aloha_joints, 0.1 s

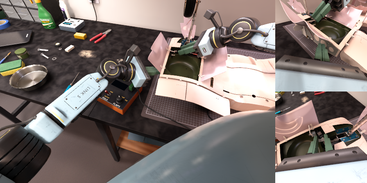R joints 103 105 -114 115 -82 33 -26, 409 -467 990, 71 29 -64, 44 -90 8, 20. L joints 56 -15 -72 56 -79 37 -68, 398 -330 948, -10 -93 -35, -97 17 -16, 0. Torso joints 296. Camera 86 -41 1323, 54 -34 -77, -53 -85 0
[0.975, -0.269, -1.262, 0.979, -1.387, 0.646, -1.183, 0.00, 1.798, 1.833, -1.982, 2.010, -1.436, 0.570, -0.453, 0.18, 0.296]

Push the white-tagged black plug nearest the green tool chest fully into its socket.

[0.974, -0.272, -1.263, 0.976, -1.387, 0.644, -1.183, 0.05, 1.801, 1.839, -1.990, 2.010, -1.417, 0.553, -0.474, 0.18, 0.296]
